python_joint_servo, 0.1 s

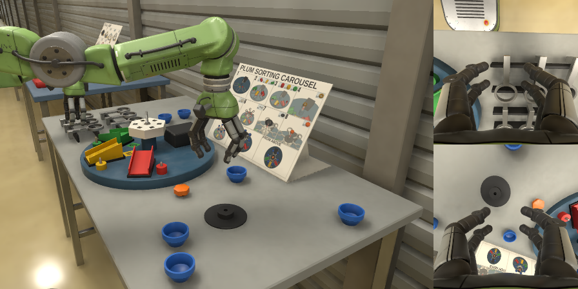R joints 21 13 52 37 135 127 -8, 560 -378 154, 0 0 -100, -53 85 0, 51, tips 19 -33 147, 18 34 147, -18 34 146, -18 -34 147. L joints 17 -22 42 86 119 146 13, 369 297 78, -12 0 -99, 0 100 0, 60, tips 18 38 147, 18 -37 147, -18 -38 147, -18 38 147. Torso joints 798. Base. Camera 159 -1019 489, 49 78 -39, 85 -53 0
right.servo_j([0.361, 0.220, 0.904, 0.649, 2.361, 2.212, -0.135])
right.gripper.move(0.051)
right.move_thumb(0.019, -0.033, 0.147)
right.move_index(0.018, 0.034, 0.147)
right.move_middle(-0.018, 0.034, 0.146)
right.move_ring(-0.018, -0.034, 0.147)
left.servo_j([0.305, -0.385, 0.726, 1.500, 2.085, 2.541, 0.233])
left.gripper.move(0.060)
left.move_thumb(0.018, 0.038, 0.147)
left.move_index(0.018, -0.037, 0.147)
left.move_middle(-0.018, -0.038, 0.147)
left.move_ring(-0.018, 0.038, 0.147)
torso.move(0.798)
base.move(0.000, 0.000, 0.000)

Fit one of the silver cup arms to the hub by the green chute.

right.move_middle(-0.018, 0.033, 0.146)
left.servo_j([0.307, -0.354, 0.661, 1.502, 2.137, 2.475, 0.283])
left.gripper.move(0.042)
left.move_thumb(0.018, 0.027, 0.147)
left.move_index(0.018, -0.026, 0.147)
left.move_middle(-0.018, -0.027, 0.147)
left.move_ring(-0.018, 0.027, 0.147)
